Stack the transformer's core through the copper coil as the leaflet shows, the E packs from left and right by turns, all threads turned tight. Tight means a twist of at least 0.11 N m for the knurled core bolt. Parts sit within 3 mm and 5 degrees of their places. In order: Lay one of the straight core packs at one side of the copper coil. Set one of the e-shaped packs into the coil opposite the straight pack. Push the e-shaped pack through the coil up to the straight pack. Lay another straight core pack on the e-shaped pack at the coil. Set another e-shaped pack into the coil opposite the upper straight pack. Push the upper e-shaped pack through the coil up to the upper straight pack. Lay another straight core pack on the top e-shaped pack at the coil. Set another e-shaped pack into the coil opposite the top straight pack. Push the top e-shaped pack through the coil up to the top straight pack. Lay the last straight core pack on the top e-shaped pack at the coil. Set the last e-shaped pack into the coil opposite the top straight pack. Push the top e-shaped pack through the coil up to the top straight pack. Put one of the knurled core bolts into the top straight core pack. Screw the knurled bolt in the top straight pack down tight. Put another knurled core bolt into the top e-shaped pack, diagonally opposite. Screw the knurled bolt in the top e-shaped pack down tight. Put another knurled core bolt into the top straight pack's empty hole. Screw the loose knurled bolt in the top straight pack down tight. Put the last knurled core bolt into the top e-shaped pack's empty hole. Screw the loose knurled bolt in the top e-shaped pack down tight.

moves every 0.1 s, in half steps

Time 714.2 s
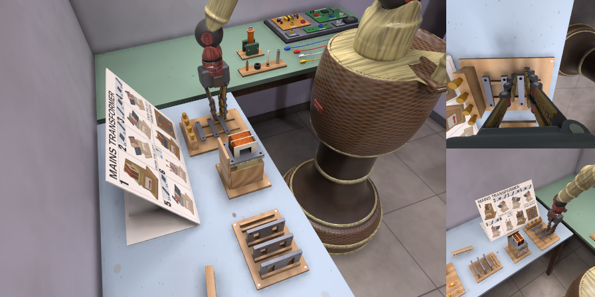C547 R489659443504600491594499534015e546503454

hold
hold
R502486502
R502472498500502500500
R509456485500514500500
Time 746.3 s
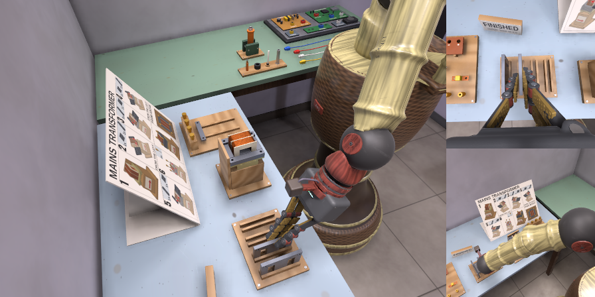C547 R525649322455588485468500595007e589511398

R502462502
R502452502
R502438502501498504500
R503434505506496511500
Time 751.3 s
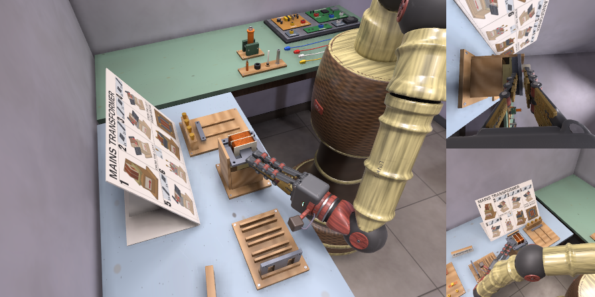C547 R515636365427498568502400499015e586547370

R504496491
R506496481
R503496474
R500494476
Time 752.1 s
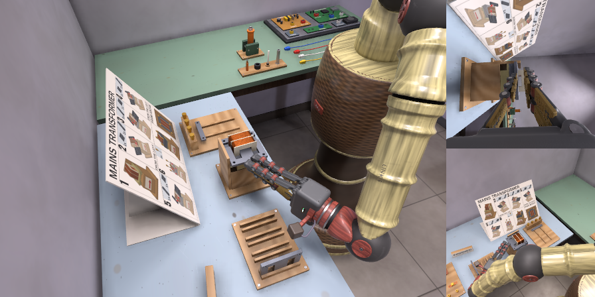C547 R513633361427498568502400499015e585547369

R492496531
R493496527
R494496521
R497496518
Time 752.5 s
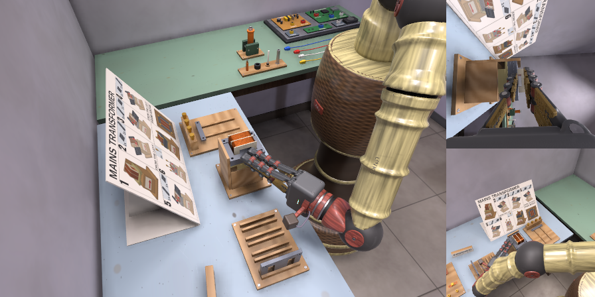C547 R512633365427498568502400499015e584545371

hold
R501496506
hold
hold
R510492492
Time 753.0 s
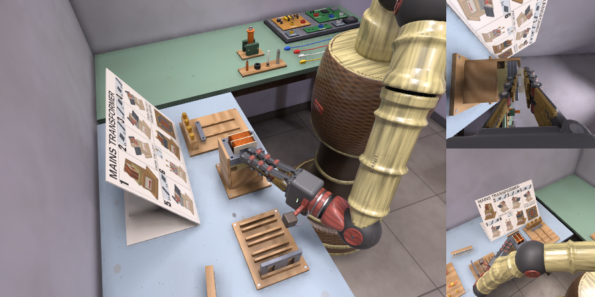C547 R512633366427498568502400499015e584545371

R517488483498500502510
R519482487487500506500
R512478500474500509500
R508468510457502514500
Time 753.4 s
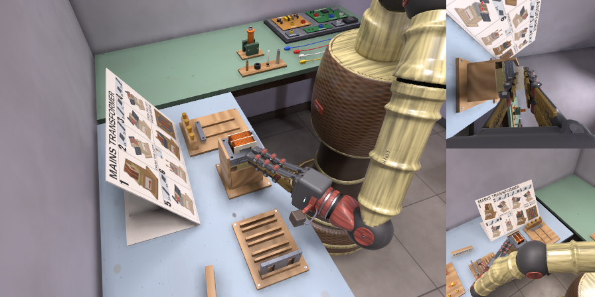C547 R515630364427503568506401511016e586541371

R508460512443506520500
R508456512439508523500
R508458512437512523500
R510460512437514523500
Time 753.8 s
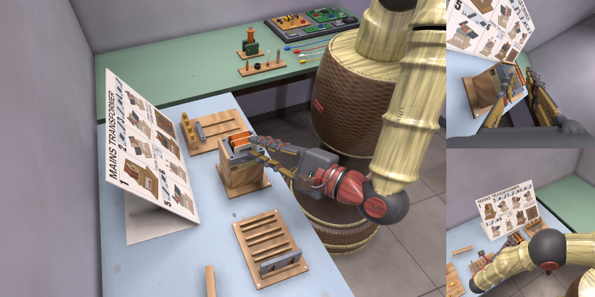C547 R516622366429521567523417551025e589526379

R508458510437516523500
R508462514439520523500
R506462513439522523500
R503470517441524522500
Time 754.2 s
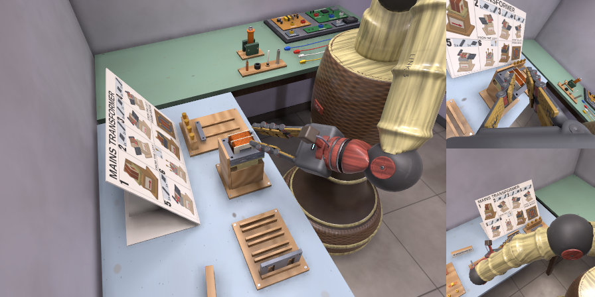C547 R517615368433538563543451576025e591512389

R499476518443528522500
R494484523445532522500
R489490528445534520500
R484496532447538521500
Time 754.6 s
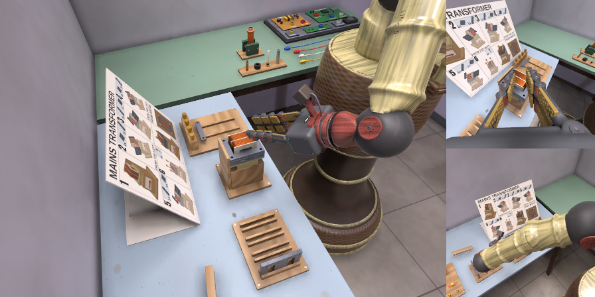C547 R515613373439553559565490575025e591504399

R482498533449540521500
R482500531449542521500
R484500532452542520500
R484500534454544520500
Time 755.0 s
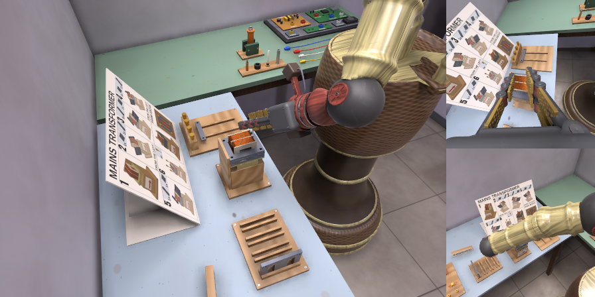C547 R511614379448565556583524550024e589500408

R482500533454546520500
R482502533454548520500
R482502533456548520500
R484500534458548519500
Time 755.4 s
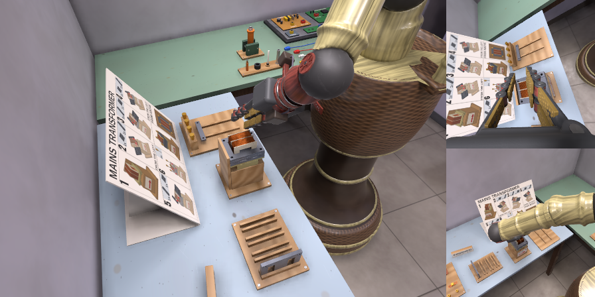C547 R507615385456575549588546508025e588497416

R484502534458550519500
R482502533460552519500
R482504533462552519500
R482508531462552517500
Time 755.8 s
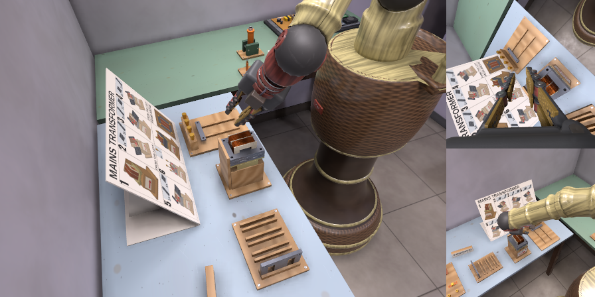C547 R503616391462583542576554463024e587496424

R482512529463554515500
R480520529465556516500
R478524529465556516500
R478530529467556514500
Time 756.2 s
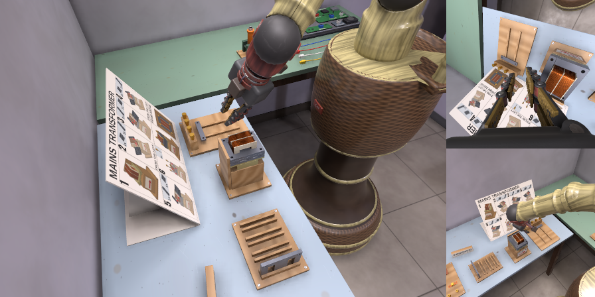C547 R499621397468589534548546425025e585496429

R477530526467558514500
R477532524469558513500
R479532527469558513500
R477532526469558513500
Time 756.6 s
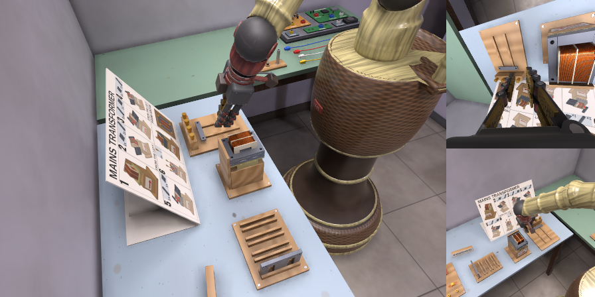C547 R494629402473593526508529405025e581499432

R479532527470560511500
R479534527470560511500
R479534527472560511500
R479534527472560509500
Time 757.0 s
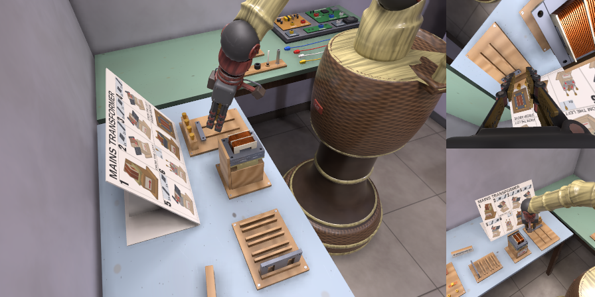C547 R489636407475595518465509407024e577503435

R479532525472562509500
R479532527472562509500
R479532527474562509500
R479534527474560507500
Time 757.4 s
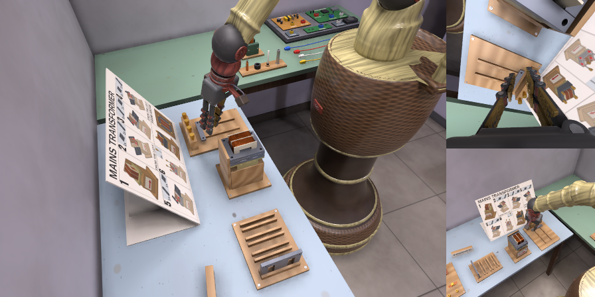C547 R484644412476597510428490432025e573507438

R479534525474560507500
R482530523477554506500
R484524519479546506500
R489516514485534505500
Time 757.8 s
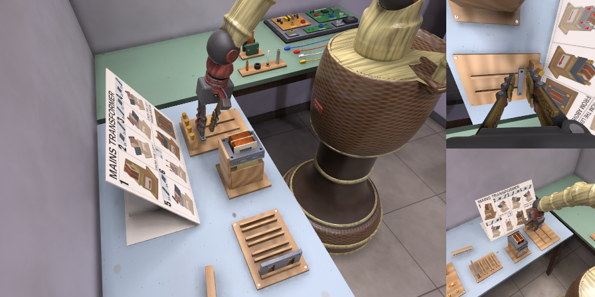C547 R480650416475597504409478465025e570511440

R496508509491522502500
R499502506496510501500
hold
hold
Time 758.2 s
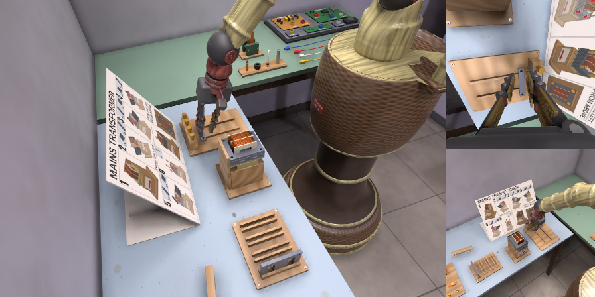C547 R480651416475597503407477472024e569512441

hold
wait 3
R504496501
hold
hold
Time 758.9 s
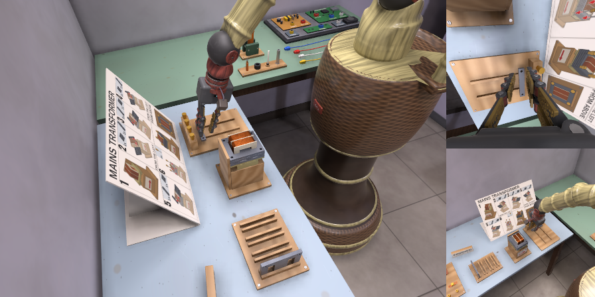C547 R480651416475597503407477471025e570512441

hold
R498510500500500498500
R494524497
R492532497500500498500
R494528499
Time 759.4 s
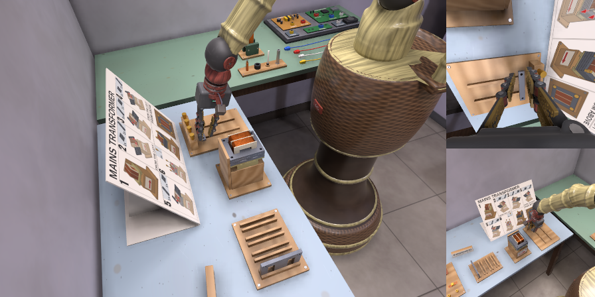C547 R479656415476597503407478471025e566515440

R498520502
R502514502
R504508503
R502504502500500498500
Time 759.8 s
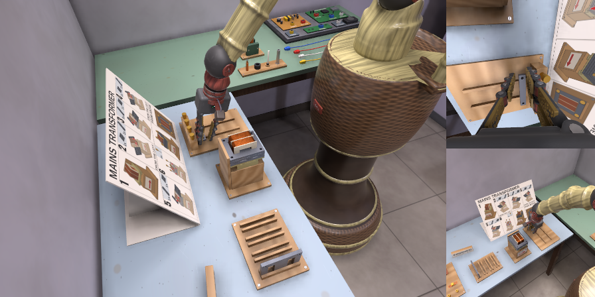C547 R478660415476597503407478471025e565518439

R502498502504500489500
R504498503506500477500
R504494503509500471500
R504492503509500471500
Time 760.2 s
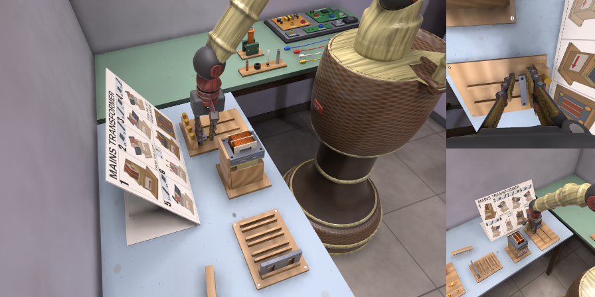C547 R479660416489599507405492471025e558519437

R502492500505500483500
hold
hold
R504494503500500500475
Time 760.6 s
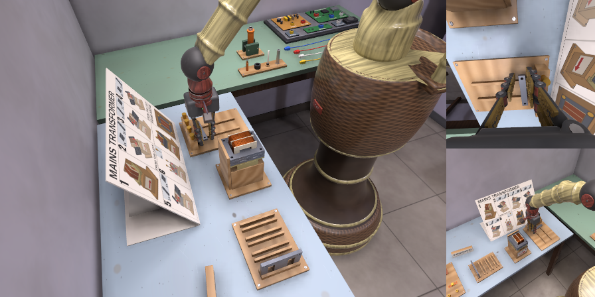C547 R479659415497599510404500471025e555520436

R502496502
hold
hold
hold
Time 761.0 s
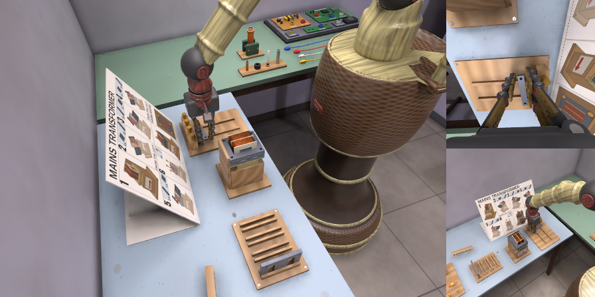C547 R479659415497599510404500471018e555520436

hold
hold
hold
hold
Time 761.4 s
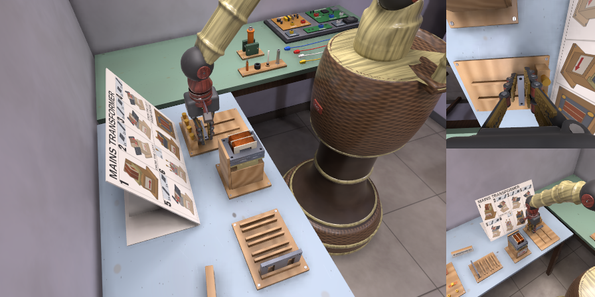C547 R479659415497599510404500471015e555520436

hold
R502486502
R502472502500498500500
R508454499498490502500
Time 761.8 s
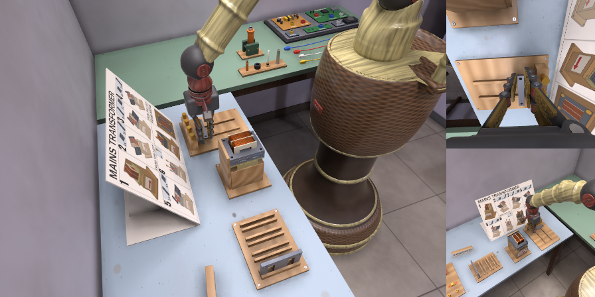C547 R479657415497599510405500470015e556519436

R519438497498480502500
R530412493497468504500
R539394489499460506500
R546388484499454506500
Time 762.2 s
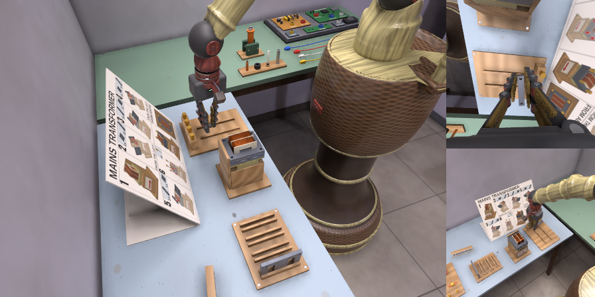C547 R484642414492599507413496451015e567507439

R552396481499450504500
R558414474500446502500
R563430467502442500500
R573448459502438498500
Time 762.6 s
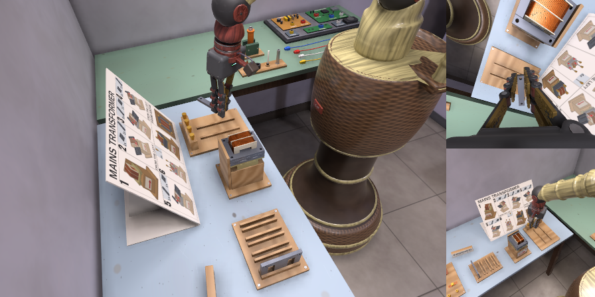C547 R495624408487599503437494423015e583495443

R580462452502436498500
R581474446502434498500e546484502
R579480437504434499500e539490499
R572484428504434499500e526494491
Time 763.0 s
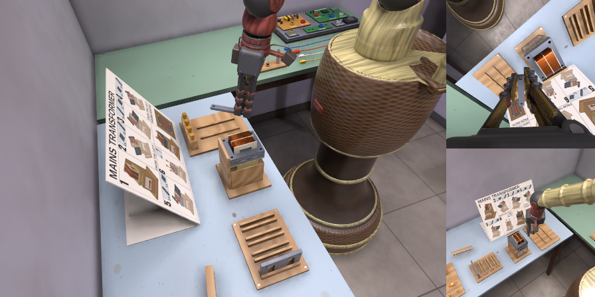C547 R511618397486599499477496403015e594491444

R564488418502436498500e515496484
R551500414502440498500e498504475
R536514417500448498500e486512467
R523524433500460498500e476516463
